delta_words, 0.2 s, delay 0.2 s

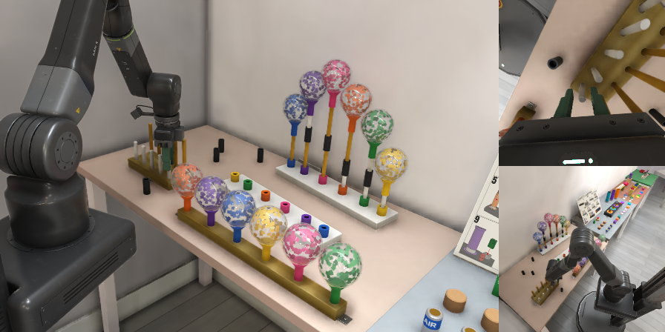R -207 585 1214, 0 100 0, 7 0 100, 31. Base. Camera 661, 2 43 90, 100 -4 0

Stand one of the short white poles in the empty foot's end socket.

R down 4 near 1 tipaway 0 close 31 B500500500
